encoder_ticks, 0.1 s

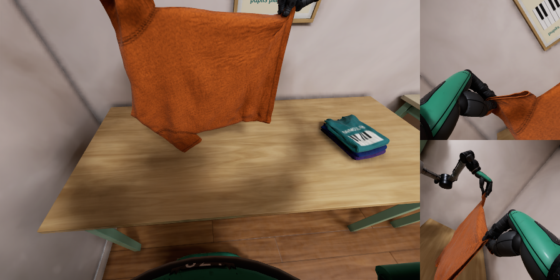R joints 89 50 -51 67 137 -86 -53, 515 -203 547, 5 57 -82, 10 81 58, 0, tips 12 46 123, 22 49 125, 4 55 127, -12 47 122, -28 49 109. L joints 88 43 -42 115 42 -94 48, 518 158 597, 56 -1 -83, -83 0 -56, 0, tips 15 -41 125, 22 -52 126, 5 -50 125, -13 -47 121, -27 -49 109. Torso joints 347. Base. Camera 97 -6 603, 67 -5 -74, -7 -100 0
3062,2613,1467,2811,3611,1073,1446,0,12,46,123,22,49,125,4,55,127,-12,47,122,-28,49,109,3047,2536,1571,3362,2524,981,2592,0,15,-41,125,22,-52,126,5,-50,125,-13,-47,121,-27,-49,109,347,0,0,2048

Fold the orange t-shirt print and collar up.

3060,2615,1468,2814,3612,1074,1446,0,22,84,97,18,25,112,5,38,118,-12,47,122,-27,50,109,3051,2533,1569,3360,2521,982,2588,1,22,-86,97,18,-23,111,5,-37,118,-13,-47,121,-27,-49,109,347,0,0,2048
